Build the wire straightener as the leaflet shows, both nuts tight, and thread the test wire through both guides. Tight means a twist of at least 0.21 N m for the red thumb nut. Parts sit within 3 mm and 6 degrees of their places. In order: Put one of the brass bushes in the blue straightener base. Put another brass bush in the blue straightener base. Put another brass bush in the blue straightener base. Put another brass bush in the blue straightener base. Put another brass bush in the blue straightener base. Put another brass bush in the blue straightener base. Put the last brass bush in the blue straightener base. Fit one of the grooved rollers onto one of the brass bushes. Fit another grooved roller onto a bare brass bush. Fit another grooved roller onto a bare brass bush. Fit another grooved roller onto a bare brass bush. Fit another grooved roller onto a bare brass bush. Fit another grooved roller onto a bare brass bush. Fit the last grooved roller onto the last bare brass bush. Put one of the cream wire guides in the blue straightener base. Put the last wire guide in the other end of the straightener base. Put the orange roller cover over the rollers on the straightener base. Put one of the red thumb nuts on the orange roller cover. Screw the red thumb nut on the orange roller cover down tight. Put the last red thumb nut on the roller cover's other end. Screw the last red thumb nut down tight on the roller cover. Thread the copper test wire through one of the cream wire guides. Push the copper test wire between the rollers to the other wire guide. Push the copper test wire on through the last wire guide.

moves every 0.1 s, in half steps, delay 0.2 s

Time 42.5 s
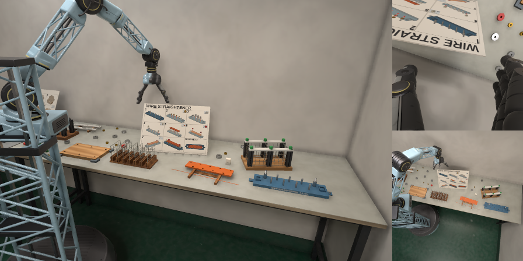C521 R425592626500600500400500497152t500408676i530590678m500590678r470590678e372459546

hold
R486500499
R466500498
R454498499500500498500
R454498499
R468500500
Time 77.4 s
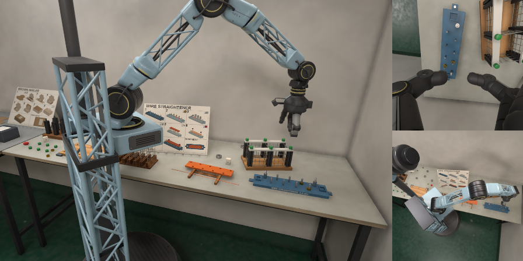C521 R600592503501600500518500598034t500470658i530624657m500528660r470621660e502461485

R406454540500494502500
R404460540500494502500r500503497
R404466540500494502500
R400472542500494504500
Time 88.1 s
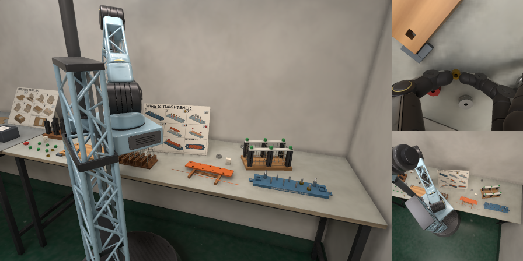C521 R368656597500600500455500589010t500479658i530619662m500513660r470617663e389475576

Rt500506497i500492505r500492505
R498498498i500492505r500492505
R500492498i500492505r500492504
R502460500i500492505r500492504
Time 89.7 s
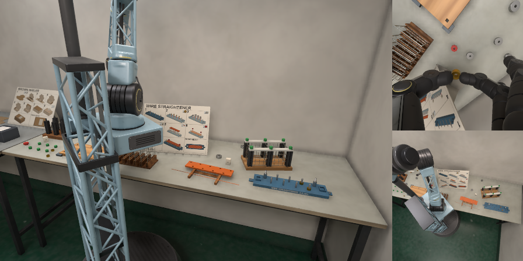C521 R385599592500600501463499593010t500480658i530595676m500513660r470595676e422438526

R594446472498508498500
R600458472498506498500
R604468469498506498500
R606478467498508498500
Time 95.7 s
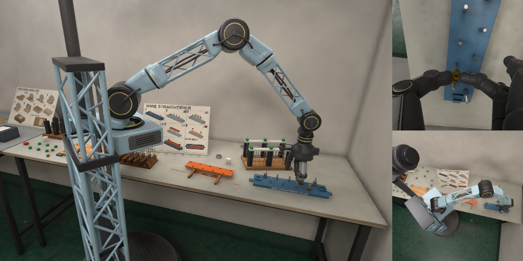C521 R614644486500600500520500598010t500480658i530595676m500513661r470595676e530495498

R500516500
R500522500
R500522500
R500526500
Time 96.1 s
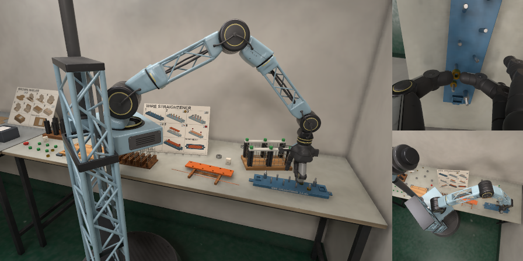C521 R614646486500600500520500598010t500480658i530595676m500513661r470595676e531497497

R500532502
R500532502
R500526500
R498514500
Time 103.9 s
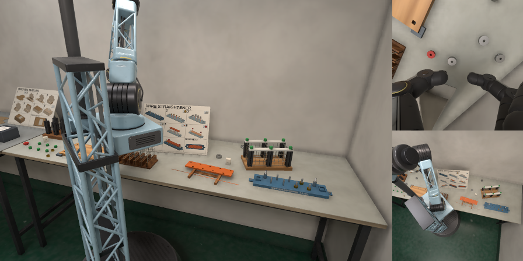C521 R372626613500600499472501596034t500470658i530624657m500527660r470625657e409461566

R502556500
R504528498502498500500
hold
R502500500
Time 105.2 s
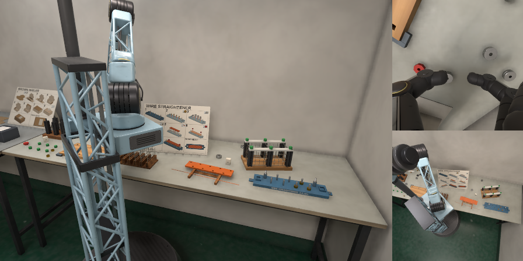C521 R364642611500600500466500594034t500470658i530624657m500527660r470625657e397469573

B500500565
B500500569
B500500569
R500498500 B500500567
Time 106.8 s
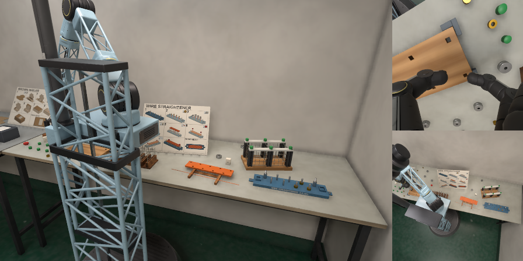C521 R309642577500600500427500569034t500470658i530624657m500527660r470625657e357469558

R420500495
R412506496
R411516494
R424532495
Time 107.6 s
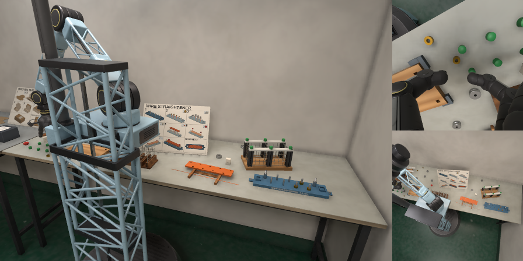C521 R279650575501600500427501568034t500470658i530624657m500527660r470625657e339485558

hold
hold
R500500498
R500498498
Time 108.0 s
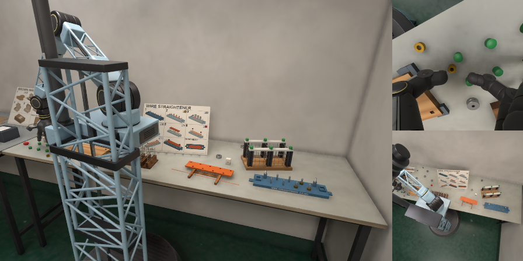C521 R278654575500600500427500568034t500470658i530624657m500527660r470625657e337486559

R500484500
R502470500500498500500
R502474500500486500500
R500484500500472500500
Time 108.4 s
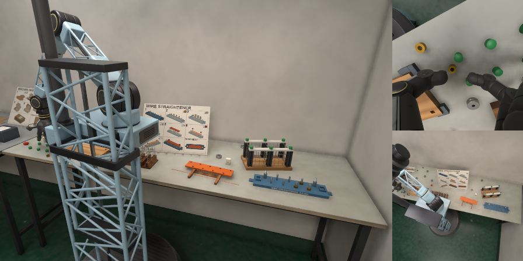C521 R278652575500600500427500568034t500470658i530624657m500527660r470625657e339484558

R500490500500464500500
R502490500500462500500
R502490498500462500500
R500492500500464500500
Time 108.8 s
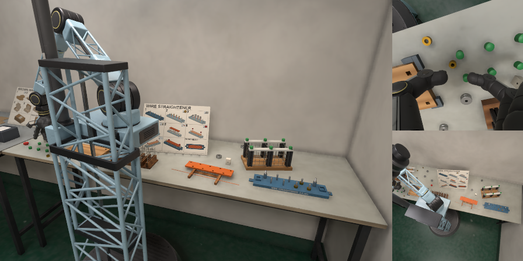C521 R278649575500600500416500554034t500470658i530624657m500527660r470625657e341483560

R500492498500464500500
R502490498500464500500
R502490498500462500500
R502492498500462498500
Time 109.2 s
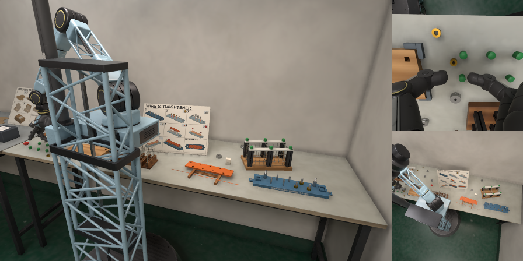C521 R278647574500600500404500528034t500470658i530624657m500527660r470625657e344483563

R502494498500464498500
R502494498500464500500
R504494494500464500500
R506496494500464500500
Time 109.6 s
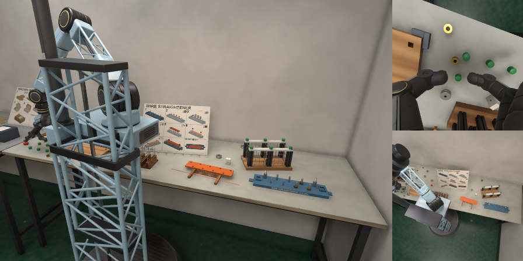C521 R279645574500600500400500496034t500470658i530624657m500527660r470625657e348483567

R504502494500464500500
R504506496500464500500
R502506496500464500500
R502506496500464500500
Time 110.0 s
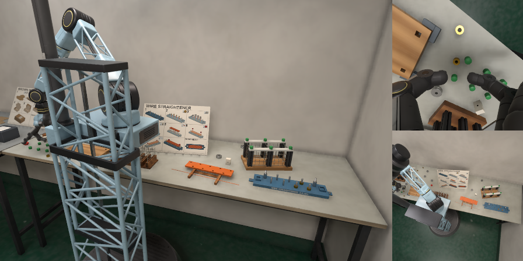C521 R279645573500600500405500468034t500470658i530624657m500527660r470625657e350484570

R502506498500462500500
R502508500500462500500
R500508498500464500500e509518521
R500510498500464500500
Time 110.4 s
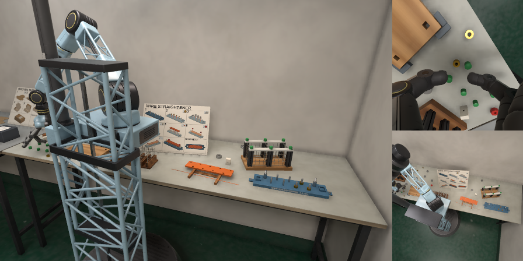C521 R280646572500600500418500442034t500470658i530624657m500527660r470625657e352487573

R502508500500464500500
R502508500500464500500
R500510498500466500500
R500512500500470500500
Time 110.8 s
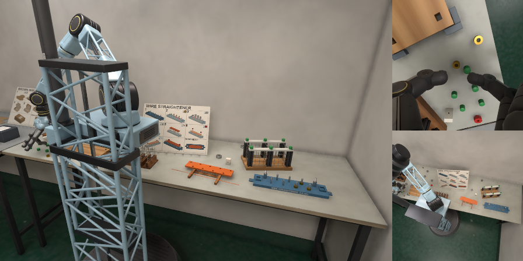C521 R280648572500600500438500422034t500470658i530624657m500527660r470625657e354490578

R500520500500482500500
R502528498
R502520498
R500506500
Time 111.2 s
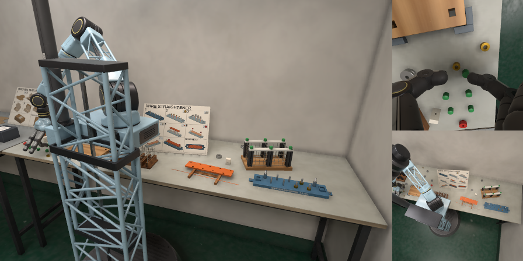C521 R280652572500600500453500412034t500470658i530624657m500527660r470625657e353494580

hold
hold
R502512500t500502500m500498500
R504524500t500505500m500495500
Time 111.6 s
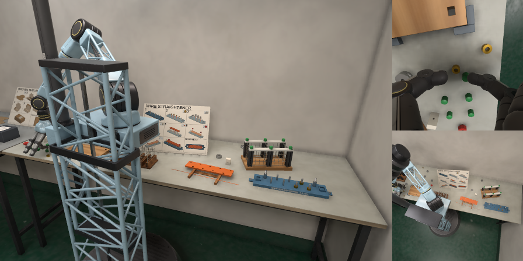C521 R280654572500600500453500412034t500470658i530624657m500527660r470625657e353495580

R502526500m500495500
R502520498t500504500m500495500
R502510498t500503500m500495500
Rt500503500m500495500
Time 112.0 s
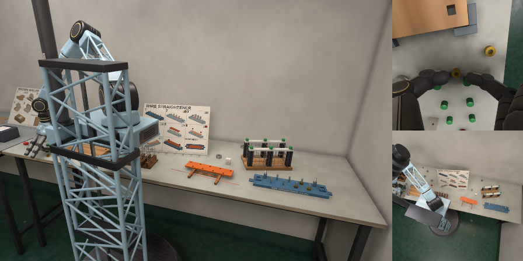C521 R280658572500600500453500412025t500474658i530624657m500523660r470625657e350498580

Rt500503500m500495500
Rt500504500m500495500
Rt500504499m500495500
Rt500505499m500495500
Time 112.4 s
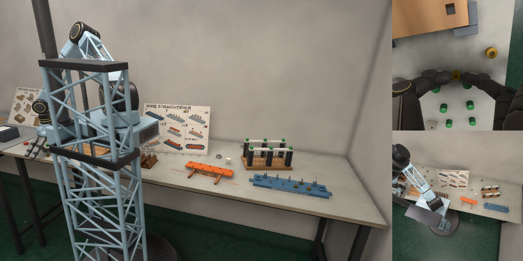C521 R280659572500600500453500412016t500477659i530624657m500517660r470625657e350498580

Rm500495500
Rt500500499m500498499
Rt500502498i500497502m500495497r500498502
R500500500i500493506r500495505
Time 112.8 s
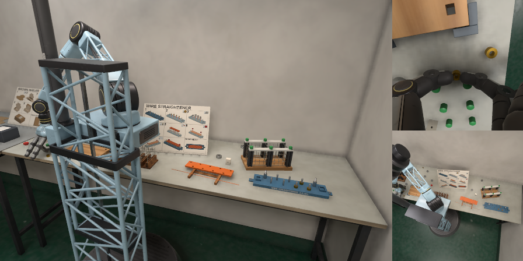C521 R280659572500600500453500412010t500480659i530624657m500514661r470625657e350498580

R500486500t500505498i500492506m500494497r500493506
R502474500i500492506m500493497r500492506
R502480500t500506497i500492506m500492496r500492506
Ri500492505m500491496r500492506
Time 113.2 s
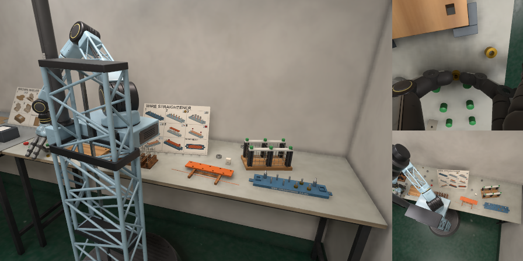C521 R280657572500600500453500412010t500480659i530617663m500513660r470619662e352496580

Ri500492505r500492505
Ri500492505r500492505
R502492500i500492505m500491495r500492505
R504462500i500492505r500492505
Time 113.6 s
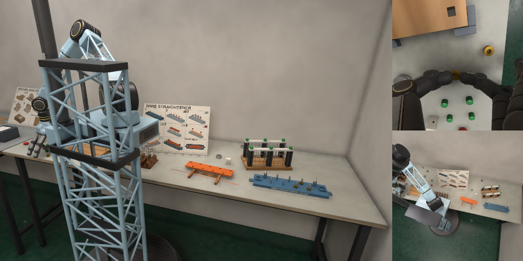C521 R280655572500600500453500412010t500480659i530607670m500513661r470608669e352496580

R506426502i500493504
R516402501500506500500
R526396502500514500500
R538398506500518500500
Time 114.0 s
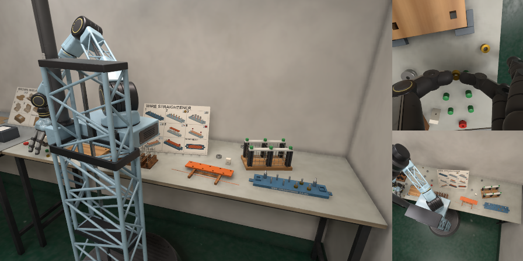C521 R281644572500600500452500412010t500480659i530598675m500513661r470600674e359486577

R548402505498520500500
R563412508498522498500e579432475
R575422511498522498500e580436471
R585432513498522498500e582438465
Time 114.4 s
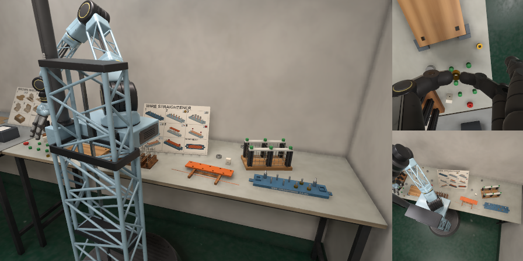C521 R290623573499600501441500420010t500480659i530597676m500513661r470600675e375469571

R593440512500524498500e582442459
R599452514500524498500e579446455
R603464513498524500500
R607472515498524500500
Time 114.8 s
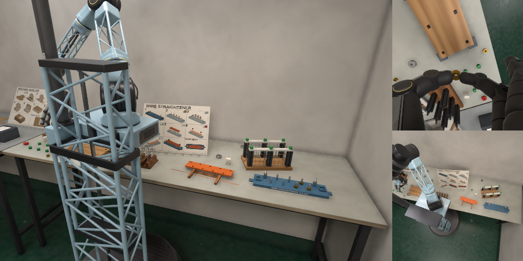C521 R309608576500600501428500431010t500480659i530597676m500513661r470600675e392456561

R609478515498524498500
R607484515498524498500
R609490515500524498500
R611494515500524498500
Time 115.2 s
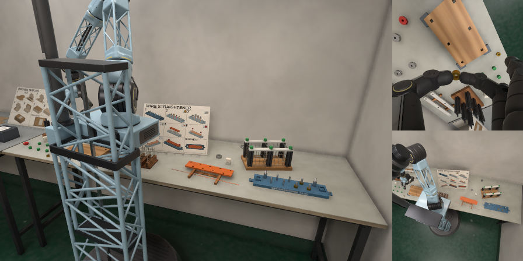C521 R332603579499600500416500445010t500480659i530597676m500513661r470600675e407447550

R611496515500524498500t500505497i500499500m500493496
R609498517500524498500t500504498i500501499m500495498r500502498
R609500515500526498500i500506497r500504497
R609500515500526498500i500508496
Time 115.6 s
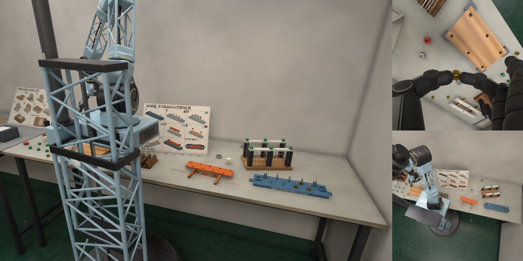C521 R356601582499600501408500461010t500480659i530596676m500513661r470599675e417442539

R609500515500524498500i500505497m500494497
R609500513500524500500
R611500511500526498500t500505497i500498501m500493496r500498501
R611498511500526498500i500496502r500495502
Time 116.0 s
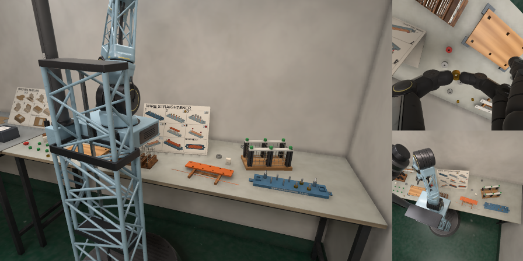C521 R380602585499600500402500479010t500480659i530603672m500513661r470603672e425439531

R609500511500526498500i500494503r500494503
R611500509500526498500t500506497m500492495r500495503
R611500507500526498500i500496502m500491495r500496502
R610498503500526498500
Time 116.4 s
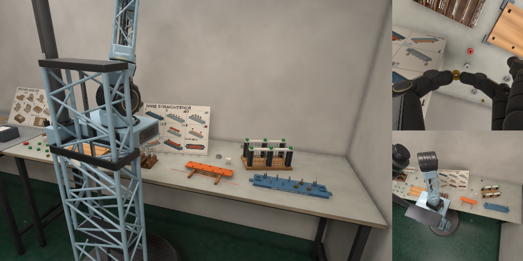C521 R404602588499600500400499499010t500480659i530598674m500513661r470598674e430438525

R610498499500526498500i500498501
R612498493500526498500
R609500485500526498500
R607500473500526498500
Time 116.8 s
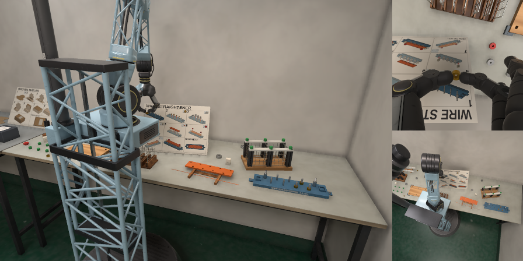C521 R428602588499600500402499519010t500480659i530596676m500513661r470595676e436437521

R596500466500524498500
R559500476500514498500
R519500491
hold
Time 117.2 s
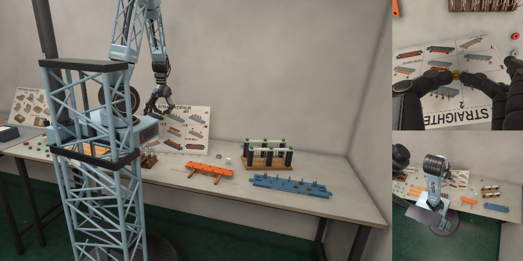C521 R450602582499600500407499537010t500480659i530595676m500513661r470595676e440437517

hold
R541498479500512498500
R584500459500522498500
R599500448500526500500
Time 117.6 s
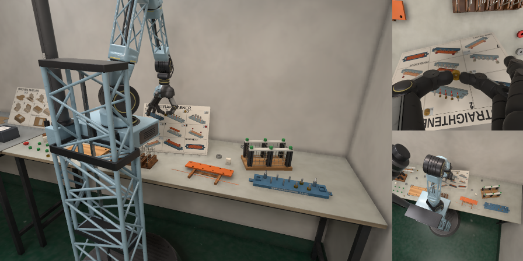C521 R451602582500600500407500538010t500480659i530595676m500513661r470595676e439437516

R599500446500526500500
R597500446500526498500
R597498444500526498500
R596498442498526498500
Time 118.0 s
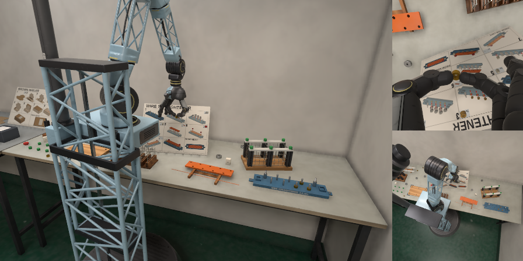C521 R472602571499600501417499555010t500480659i530595676m500513661r470595676e444437512

R594500442498526498500
R594502442498526498500
R594500440500526498500
R594500440500526498500
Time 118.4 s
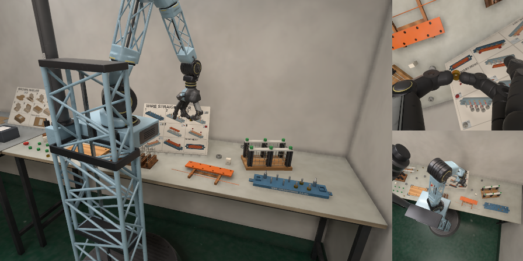C521 R493602558500600501429499571010t500480659i530595676m500513661r470595676e450438508

R592500440498524498500e543510481
R594500442498524500500e545512481
R594500440500526500500e543514483
R592500440500526498500
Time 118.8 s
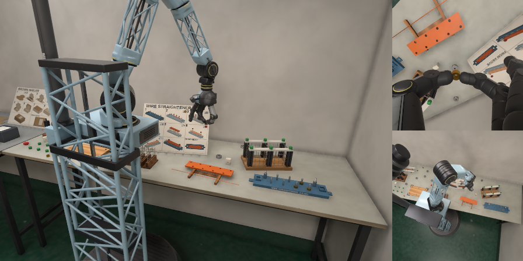C521 R513602545500600500444499583010t500480659i530595676m500513661r470595676e459440504

R590500440498524498500
R592502440498524498500
R592506440500524498500
R592508442500524498500
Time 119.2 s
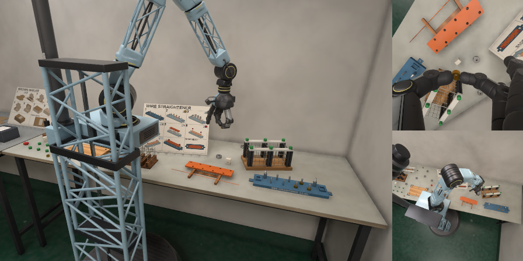C521 R534602532499600500461499592010t500480659i530595676m500513661r470595676e469444500

R592508440498524498500
R590512442498522498500i500499500m500492496r500499500
R590516442500522498500t500505497m500493496
R590520440500524498500t500506497m500492496
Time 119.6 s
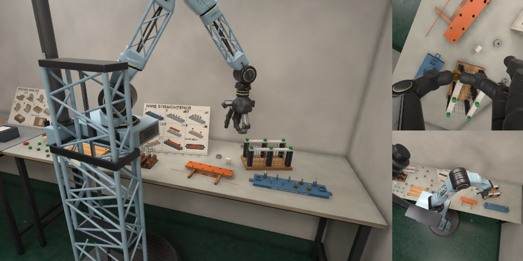C521 R554604520500600500478500598010t500480659i530595676m500513661r470595676e481450497

R589526442500524498500t500505497m500493496
R587532444500522500500t500506497m500492496
R585538446500522498500m500491495
R583548447500522498500m500492496
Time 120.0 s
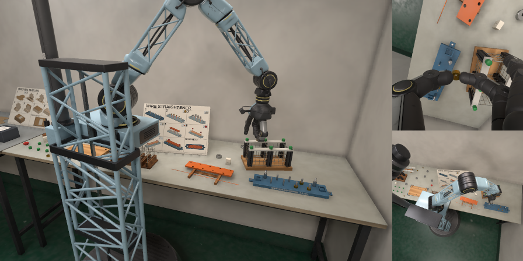C521 R574609507499600501496499600010t500480659i530594676m500513661r470594676e495460493

R577556451500520498500
R567570458500520498500m500491495
R558582462498520498500
R542590473498512498500
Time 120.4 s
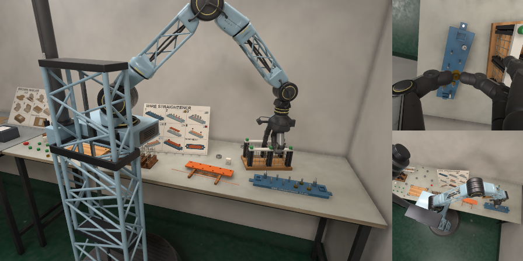C521 R590618497499600501510499600010t500480659i530594676m500513661r470594676e506470491

R527592484500504496500
R511578491
R504554498
R500526502500500498500
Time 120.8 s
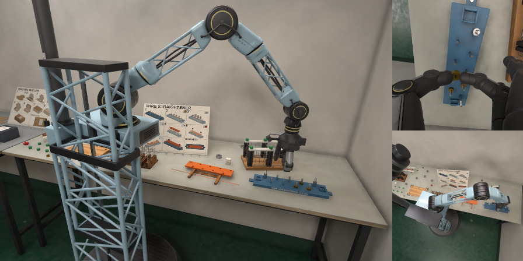C521 R600639490499600500520500598010t500480659i530594676m500513661r470594676e520488489

R498508502m500492496
Rt500504497i500502500m500495497r500502500
Rt500504498i500506497m500495498r500506498
Ri500508496r500508496
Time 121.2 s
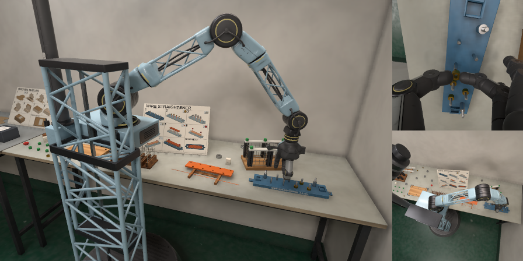C521 R600644490500600500520500598010t500480659i530594676m500513661r470594676e522490489

R498506500i500508496r500508496
R496512498t500503498i500506497r500506496
R496518498
R498522500i500503498m500495497r500503498
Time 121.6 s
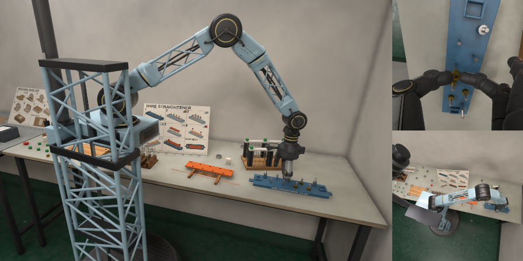C521 R600645490500600500520500598010t500480659i530603672m500513661r470603672e522491489

R498526500
R500530500
R500530500
R500526500
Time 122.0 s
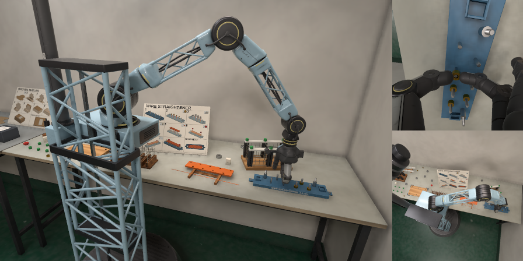C521 R600651490500600500520500598010t500480659i530607670m500513661r470607670e524494489

R500514500
hold
hold
R500498500t500502499m500498499
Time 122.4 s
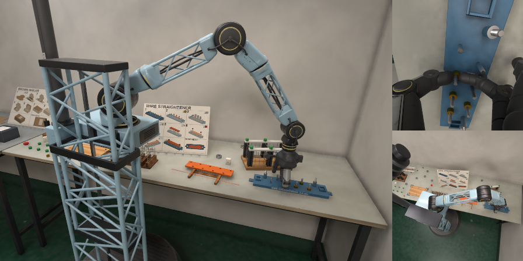C521 R600655490500600500520500598010t500480658i530607670m500513661r470607670e525497489

Rt500500501m500499500
Rt500499500m500501500
R500496500
Rt500498500m500502500
